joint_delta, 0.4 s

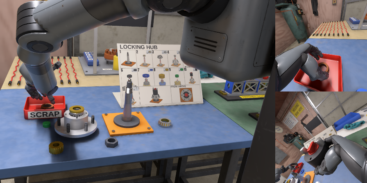R joints -67 62 12 125 14 30 113, 349 -352 275, 41 88 -26, 91 -42 0, 77, tips 10 1 123, 28 93 125, 6 95 125, -17 96 121. L joints 52 48 -89 59 40 -6 94, 716 263 61, 13 -46 -88, -96 -27 0, 56, tips 17 -10 123, 27 -83 125, 6 -83 125, -13 -40 67. Torso joints 841. Base. Camera -294 539 505, 76 -55 -36, -56 -83 8

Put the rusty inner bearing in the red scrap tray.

R501496497500494500501485t510543496i498476500m499486500r500495500 L495496504494500503495500t500500500i500500500m500500500r500500499 T509 B500500500
